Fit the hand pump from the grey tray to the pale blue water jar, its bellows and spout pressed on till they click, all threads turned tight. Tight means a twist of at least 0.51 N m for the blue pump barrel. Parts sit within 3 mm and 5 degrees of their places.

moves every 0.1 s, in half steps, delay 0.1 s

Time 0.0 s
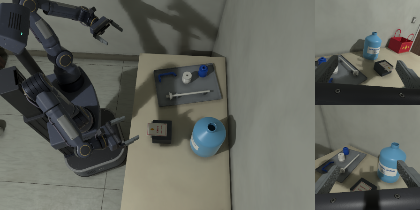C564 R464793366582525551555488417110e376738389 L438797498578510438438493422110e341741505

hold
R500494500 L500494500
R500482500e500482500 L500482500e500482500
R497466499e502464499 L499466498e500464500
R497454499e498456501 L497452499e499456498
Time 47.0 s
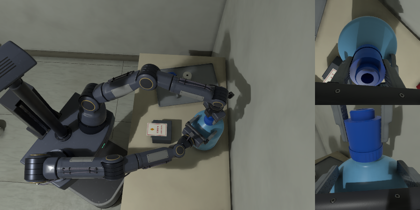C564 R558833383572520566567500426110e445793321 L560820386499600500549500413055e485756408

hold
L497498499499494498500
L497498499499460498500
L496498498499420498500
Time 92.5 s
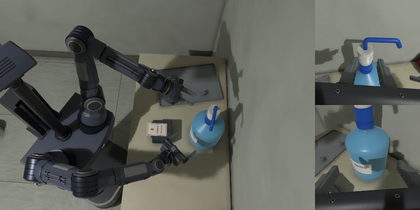C564 R528825355566547559567500426110e427755298 L536778390585547479472507404036e418720431

done
